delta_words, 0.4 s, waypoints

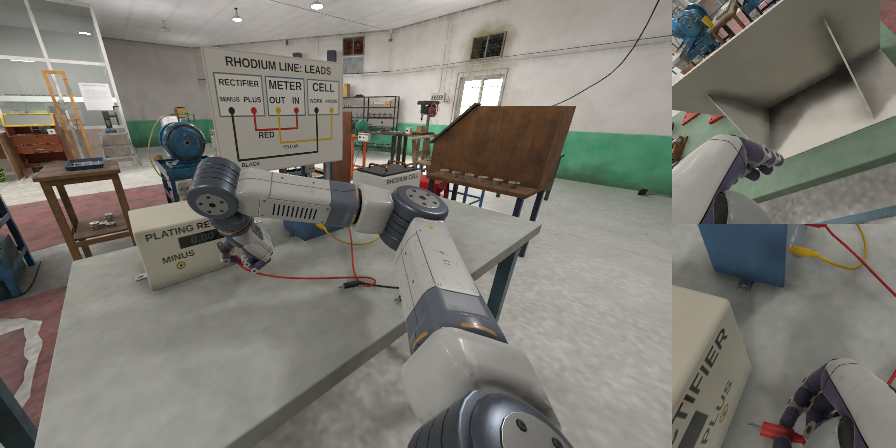R -207 305 493, -53 83 17, 76 37 54, 1, tips 17 34 106, 18 56 108, 6 45 63, -10 42 56, -22 41 51. L -494 159 -228, 0 100 0, 82 0 -57, 96, tips 15 12 123, 21 -106 124, 4 -106 125, -13 -107 122, -28 -104 102. Head -55 23. Camera 336, 0 39 92, 100 0 0

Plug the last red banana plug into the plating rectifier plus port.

R right 0 tipaway 0 close 1t500504499i501496498m500500502r500500500l500500501 L right 0
